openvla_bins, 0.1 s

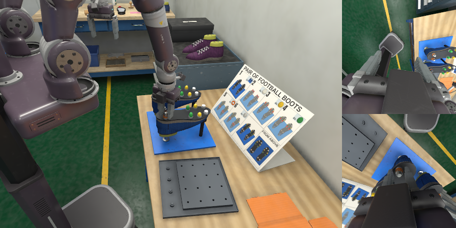R -21 -3 883, -3 79 62, -86 -34 39, 32. L -294 -352 974, -3 79 62, 99 12 -11, 94. Base. Camera 724, 3 -79 -62

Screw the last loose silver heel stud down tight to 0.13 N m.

128 124 125 128 128 128 86 128 128 128 128 128 128 255 128 128 128
